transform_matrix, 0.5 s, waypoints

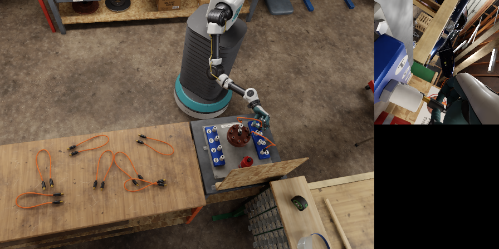R 613 -579 967, 27 -95 -17, 96 26 7, 2, tips 18 35 106, 18 60 107, 6 45 62, -10 43 56, -22 42 51. Base. Camera 536 -1480 2387, -18 42 -89, 83 56 10
matrix: 0.023 0.963 0.269 0.613 0.183 0.260 -0.948 -0.579 -0.983 0.071 -0.170 0.967; gripper: 0.002; thumb: 0.018 0.035 0.106; index: 0.018 0.060 0.107; middle: 0.006 0.045 0.062; ring: -0.010 0.043 0.056; little: -0.022 0.042 0.051
base: 0.000 0.000 0.000

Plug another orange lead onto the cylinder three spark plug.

matrix: -0.013 0.965 0.263 0.612 0.175 0.261 -0.949 -0.579 -0.984 0.034 -0.172 0.960; gripper: 0.000; thumb: 0.021 0.060 0.091; index: 0.027 0.028 0.075; middle: 0.007 0.044 0.063; ring: -0.010 0.042 0.056; little: -0.021 0.041 0.052
